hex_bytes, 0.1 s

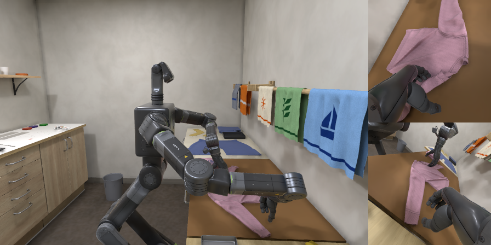R 318 508 784, -2 99 13, -7 -13 99, 34, tips 15 22 124, 21 71 126, 4 71 125, -13 72 121, -27 74 110. L 179 553 1216, -29 94 18, -79 -34 50, 79, tips 15 0 125, 21 -93 126, 4 -94 125, -13 -94 121, -28 -95 107. Base. Camera 1390, 0 18 98, 100 1 0

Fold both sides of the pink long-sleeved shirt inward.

8127DD80A7F380C7A1A638038148018008008008008008008008008008008008008058418108008008002D9800800800800800800800800800800800800800800800800800800
